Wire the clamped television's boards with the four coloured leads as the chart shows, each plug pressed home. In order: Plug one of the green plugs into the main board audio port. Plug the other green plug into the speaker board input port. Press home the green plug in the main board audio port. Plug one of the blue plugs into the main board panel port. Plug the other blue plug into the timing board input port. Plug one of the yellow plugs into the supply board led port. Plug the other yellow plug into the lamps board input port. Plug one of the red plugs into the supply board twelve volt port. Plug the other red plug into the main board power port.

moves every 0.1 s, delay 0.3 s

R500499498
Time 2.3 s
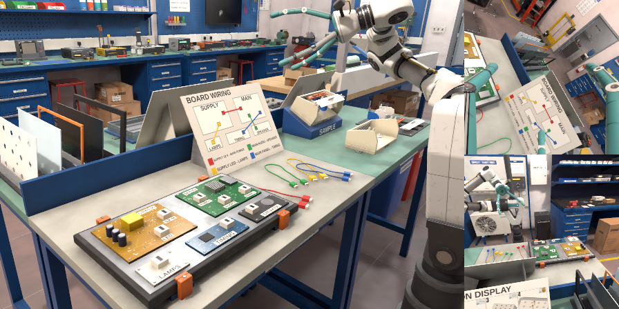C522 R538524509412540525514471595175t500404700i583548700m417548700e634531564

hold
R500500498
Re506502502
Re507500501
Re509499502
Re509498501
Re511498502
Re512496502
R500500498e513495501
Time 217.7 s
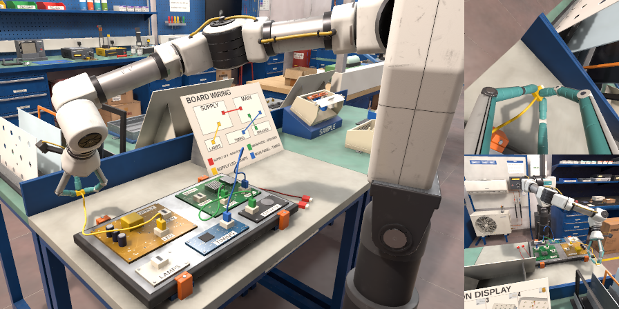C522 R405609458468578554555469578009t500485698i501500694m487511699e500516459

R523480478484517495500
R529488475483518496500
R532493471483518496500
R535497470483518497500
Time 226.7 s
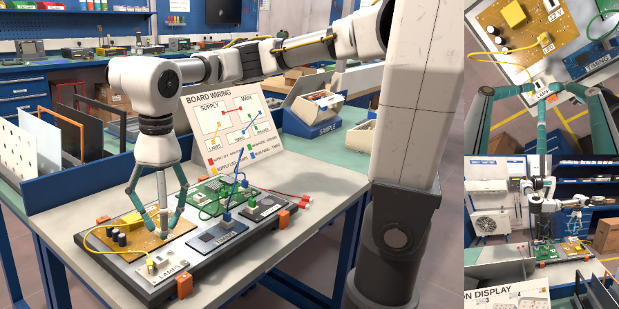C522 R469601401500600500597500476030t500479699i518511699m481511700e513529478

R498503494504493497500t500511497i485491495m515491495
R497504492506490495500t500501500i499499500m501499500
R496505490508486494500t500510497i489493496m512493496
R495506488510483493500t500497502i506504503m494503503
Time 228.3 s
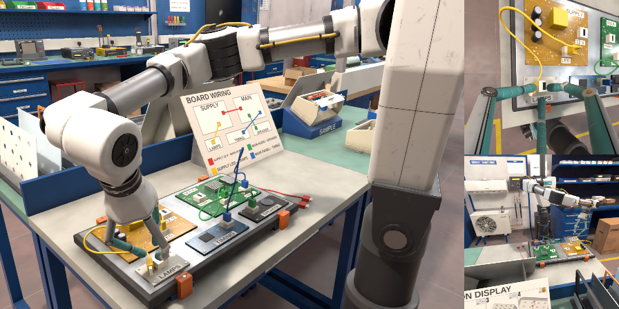C522 R465609393506589545592477532021t500483699i515509700m485508699e495520439

hold
hold
hold
hold
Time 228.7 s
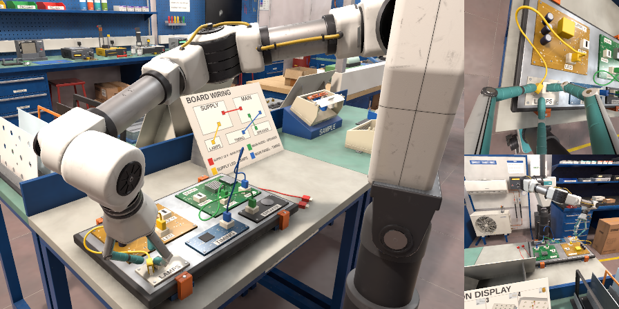C522 R464610391502585552588474540021t500483699i515509700m485508699e494520433

hold
hold
R502499500
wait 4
R501503501
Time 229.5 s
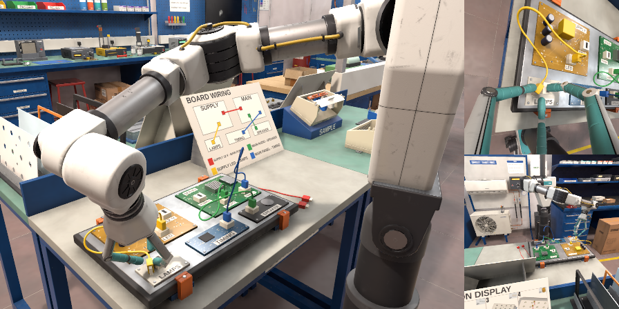C522 R464610391501585553588474540021t500483699i515509700m485508699e494520432

R501506502501499500500
R501510504
R501512504
R501511503
R501508502
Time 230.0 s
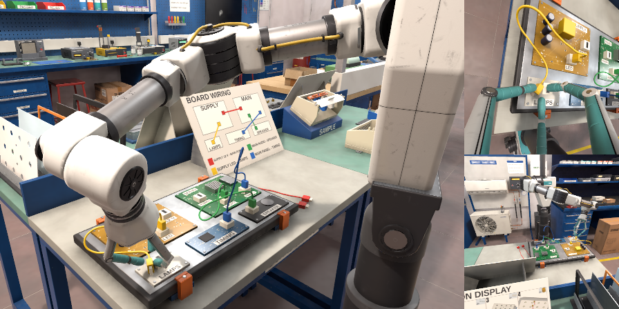C522 R464612392501585553587474541021t500483699i515509700m485508699e494521432

R501504501
R501502500
hold
hold
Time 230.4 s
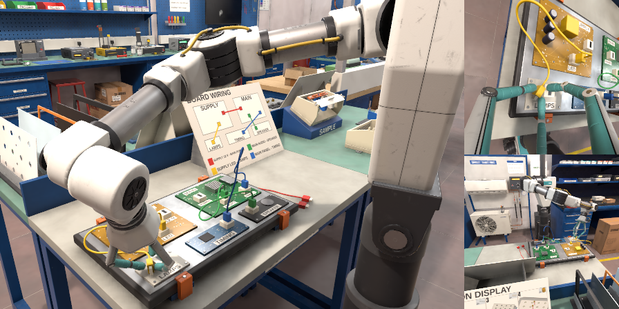C522 R464615393501585553587473541021t500483699i515509700m485508699e494522432

hold
hold
Rt500504500i496498500m503498500
Rt500505500i495497500m504498500
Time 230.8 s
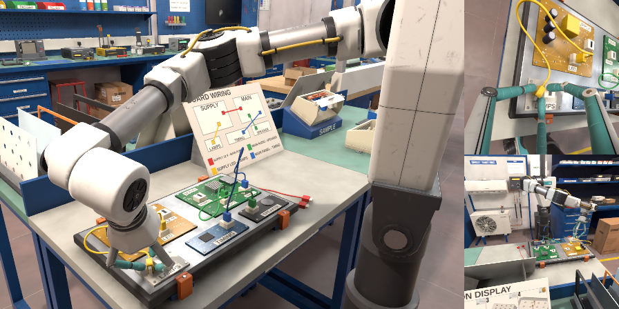C522 R464616393501585553587473541021t500483699i515509700m485508699e494523432

Rt500505500m504498500
Rt500503499i495497498m504498499
Rt500504498i494496497m506497498
Ri494496497
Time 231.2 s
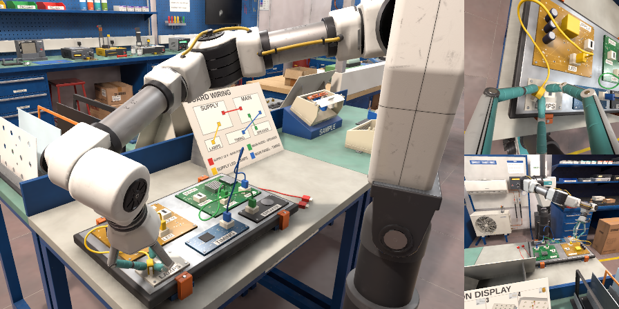C522 R464616393501585553587473541016t500486700i512508700m488507699e494523432

Rt500505499i494496498m508495497
Ri495497499
hold
hold
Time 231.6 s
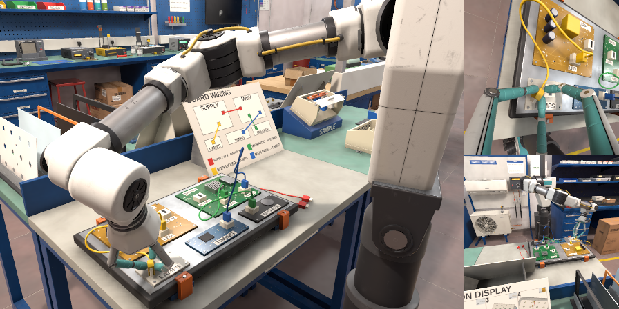C522 R464616393501585553587473541013t500487699i510507699m488507699e494523432

hold
R501499499
R502498498500501500500
R504498497500502500500
R505498495500504500500
R506498494500508500500m504495498
R506498493500511500500
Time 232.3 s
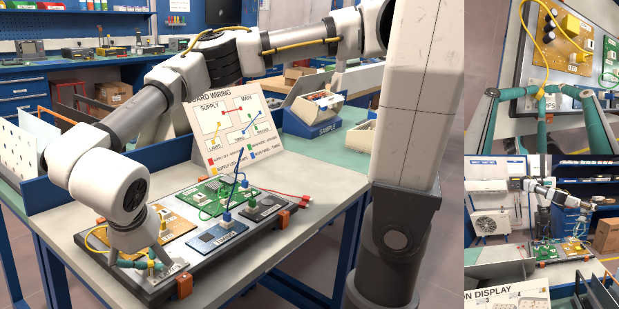C522 R464615393501585553587473541012t500487699i510506699m489507699e494523432

R506499493500512500500
R506500494500511500500t500506498m504493498
R505501495i497499499
R504501497500504500500
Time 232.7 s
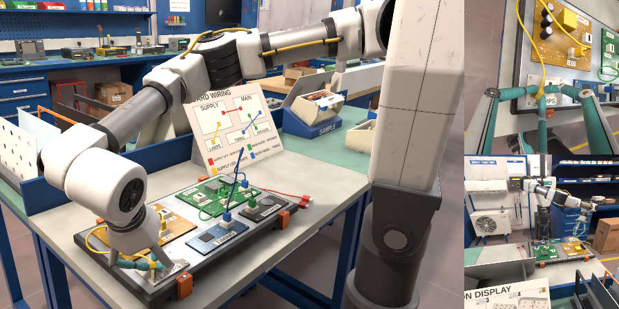C522 R466615391506585553591474533010t500487699i509505699m491507699e495524430

R503500498i496498499m505492497
Rt500507498i495498499m506491497
hold
hold
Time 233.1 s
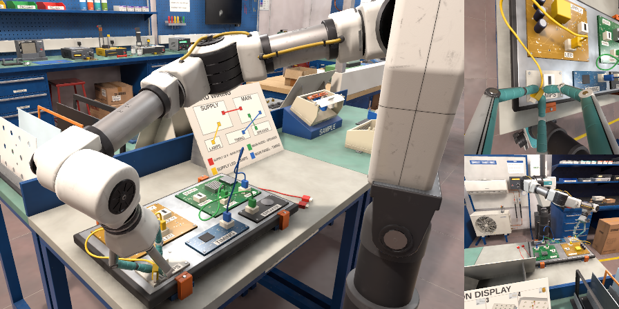C522 R468615390510585552593474525010t500487699i509506699m490506699e495525429

Rt500506498i496498499m505492497
Rt500503499i498499499m502497498
Rt500499500i501500500m500501500
Ri501501500m499501500
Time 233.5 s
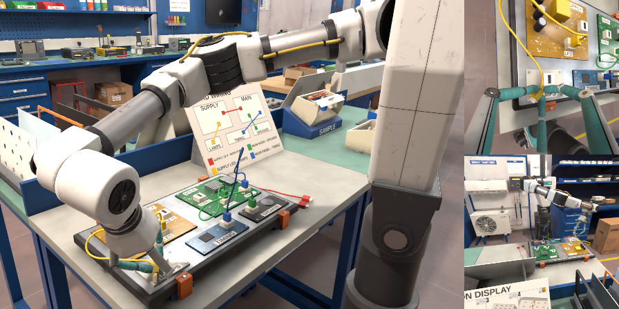C522 R468615390510585552593474525010t500487699i509505699m490506699e495525429

Rt500499500i501501500m498500500
Rt500498500i502502500m497500500
Rt500497500i503502500m496501500
Rt500497500
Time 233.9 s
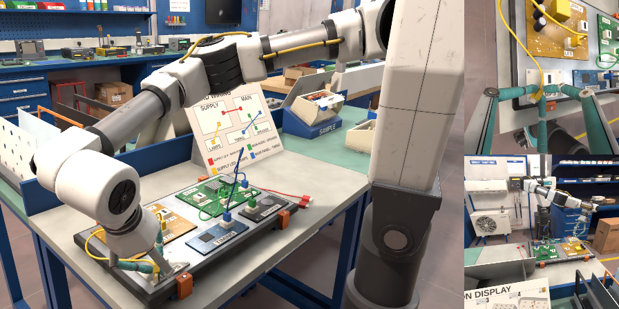C522 R468615390510585552593473525013t500485699i510505699m490508699e495525429

hold
Rt500501500i502501500
Rt500501500i502501500
Rm499500500
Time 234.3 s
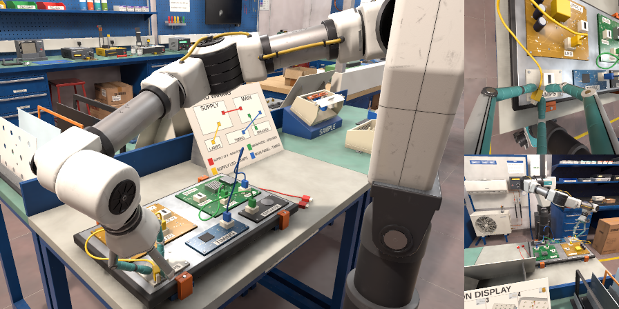C522 R468615390510585552593473525020t500482700i513508699m486508699e495525430

hold
R501496498
R500492497
R500485496
R500480496
R500476497
R501474498
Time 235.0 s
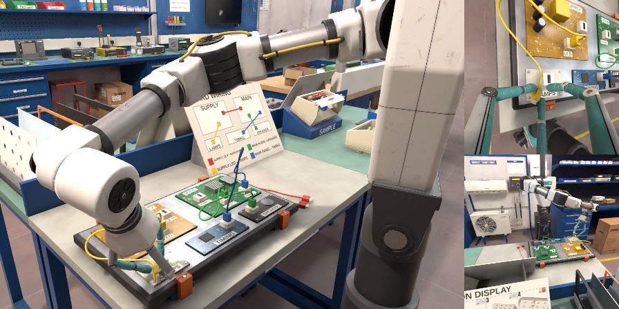C522 R468614390510585552593474525022t500483700i515509699m484509699e495525429

R501479499
R501487499
hold
hold
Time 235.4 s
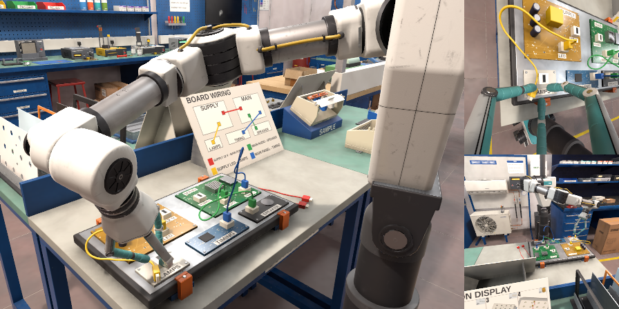C522 R468607389510585552593474525022t500483700i515509699m484509699e494521430

hold
R501499500500502501500t500501500
R501498500499505502500t500504499i496498499m504498499e500496504
R501497500497511505500t500512496i485491495m515492495e499491507
R500495501495516508500t500502499i497498499m503499499
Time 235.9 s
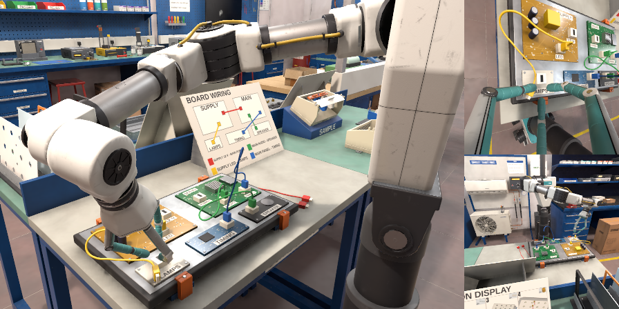C522 R468605389510585552593474525022t500483700i515509699m484509699e494519430

R500494501493523510500t500496502i504502502m496502502
R500493503492529512500
R500493503490535512500
R500493504489539512500
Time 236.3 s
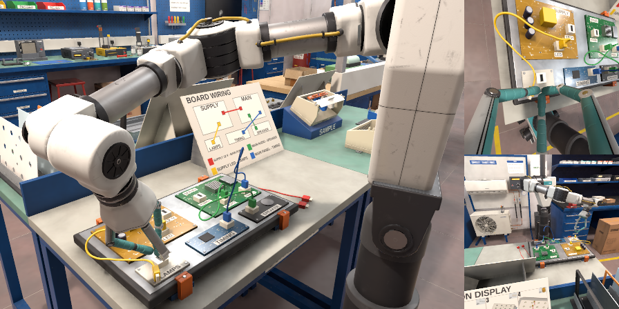C522 R468604389511586549596478517002t500491697i506503696m494504696e494517432

R500493504488541511500
R500493504488542510500
R501494504489542507500
R500495504489543505500
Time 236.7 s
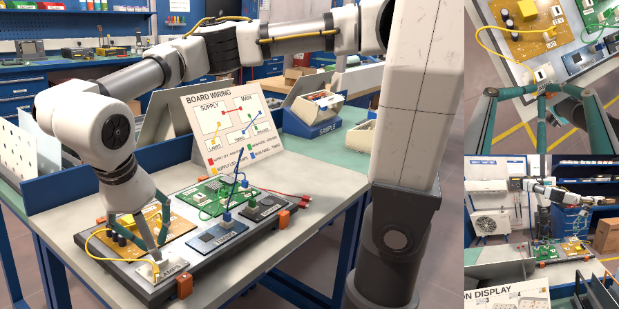C522 R468603389514593535598492483017t500485700i513507699m487508699e495518443

R500496504489543503500
R500497505489543501500
R499498505489543499500
R500500505489543496500
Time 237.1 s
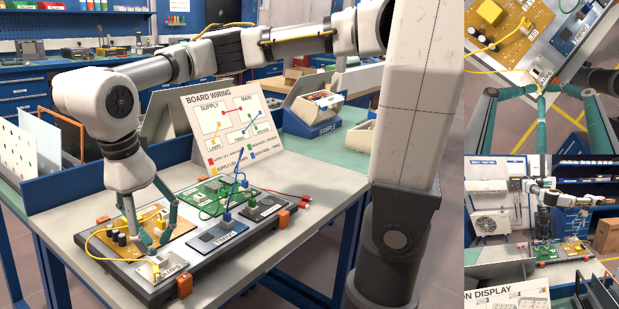C522 R468601389517598512576495435017t500485700i513507699m487508699e501523458

R500502505490543494500
R500503505490543492500
R499504505490542490500
R499505505490542488500
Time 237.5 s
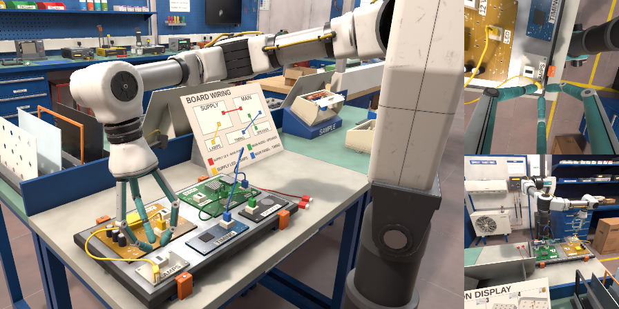C522 R468601389519598493543486411017t500485700i513507699m487508699e506527467

R499507505490541486500
R499508505490540485500
R500509505490538483500
R500510506489535483500
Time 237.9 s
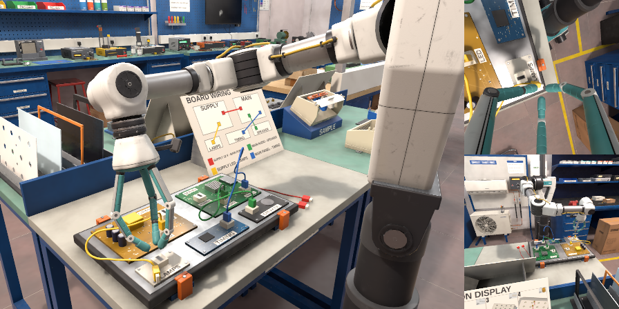C522 R468602390521594473495473404017t500485700i513507699m487508699e513534475

R500511506488530483500
R499512506487524485500
R499512505487517488500
R499511504487512492500
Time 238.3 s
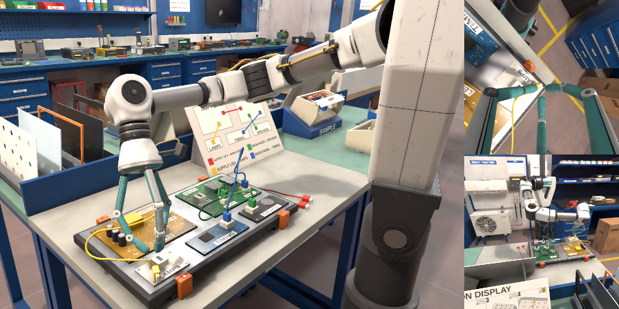C522 R467604391521586453450469419017t500485700i513507699m487508699e521542480

R500509503488507495500
R500508503490504498500
R500505501493502499500
R500504500495501500500
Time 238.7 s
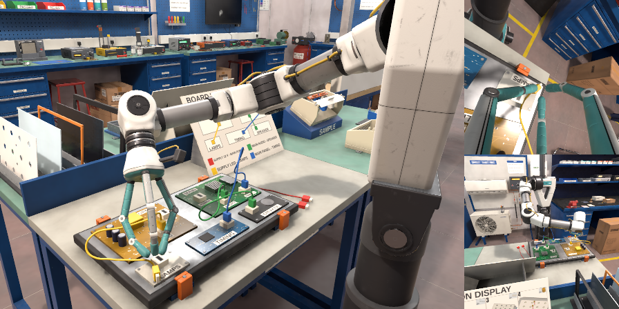C522 R467608392521575437428468438017t500485700i513507699m487508699e529550482

hold
hold
hold
hold
